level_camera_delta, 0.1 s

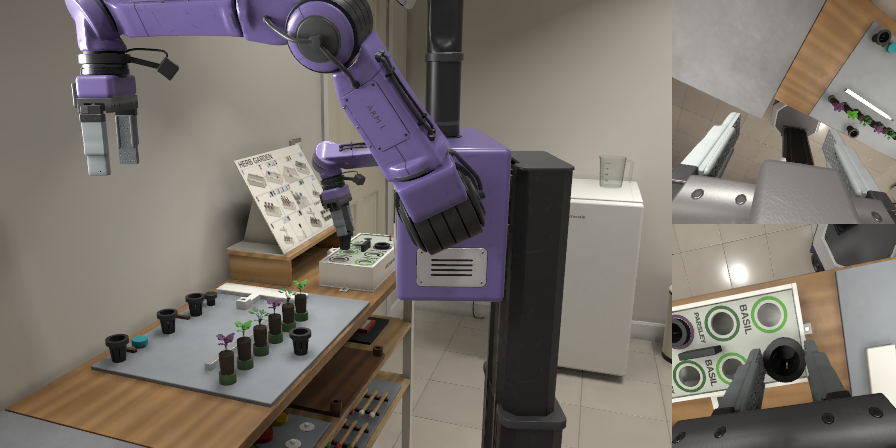R 21 445 1717, 24 97 -11, -38 -1 -93, 44. L -326 129 912, 0 100 0, 7 0 100, 94. Base. Camera 613, 0 24 97, 100 1 0

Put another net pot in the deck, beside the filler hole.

R522502587501500500495 L500500500 B500500500
